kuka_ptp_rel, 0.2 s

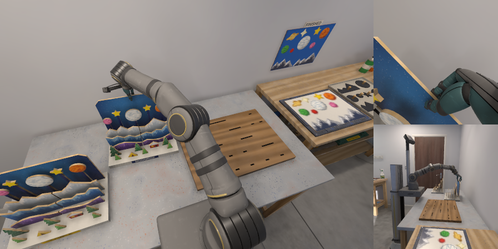R joints -5 56 36 46 -52 55 41, 675 192 251, 0 1 -100, 100 -5 0, 2, tips 13 30 105, 18 44 106, 3 45 104. Torso joints 590. Base. Head -18 49. Camera 15 135 760, 62 -20 -75, -31 -95 0

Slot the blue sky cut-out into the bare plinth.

PTP_REL {A1 0.35, A2 -0.45, A3 -0.10, A4 1.17, A5 -0.05, A6 -0.54, A7 0.47}
GRIP(0.0)
